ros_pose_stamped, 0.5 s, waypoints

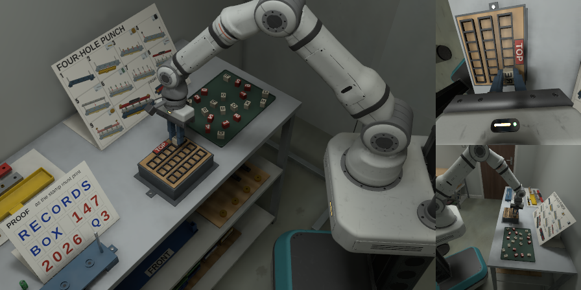R 607 -116 850, 0 18 -98, 80 -59 -11, 21. Base. Camera 439 863 1948, 3 -66 -75, -100 -5 1
pose: {position: {x: 0.6066, y: -0.1163, z: 0.8500}, orientation: {x: -0.891, y: -0.445, z: -0.039, w: 0.080}}
gripper: {position: 0.0208}
base: {forward: 0.0000, left: 0.0000, turn_left: 0.000}

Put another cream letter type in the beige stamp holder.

pose: {position: {x: 0.6080, y: -0.1170, z: 0.8431}, orientation: {x: -0.892, y: -0.450, z: -0.015, w: 0.028}}
gripper: {position: 0.0000}
base: {forward: -0.0003, left: 0.0000, turn_left: 0.000}
